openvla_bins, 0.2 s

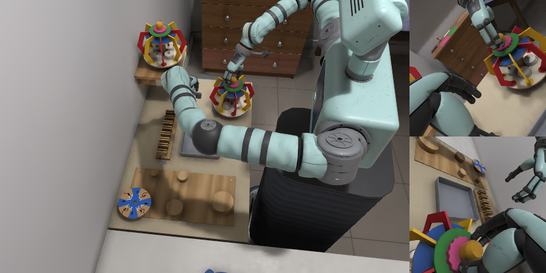R 119 -234 1284, 1 57 82, -79 51 -35, 31, tips 12 18 104, 18 61 106, 3 61 105. L -47 -155 1184, 4 56 83, -30 80 -53, 61, tips 13 -3 105, 18 -76 105, 3 -76 105. Base. Camera 1082, 0 -58 -81

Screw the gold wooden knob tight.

128 128 127 127 84 68 96 128 128 128 128 128 128 128 128 128 128 128 128 128 128 128 193 128 128 128 128 128 128 128 128 128 128 128 128
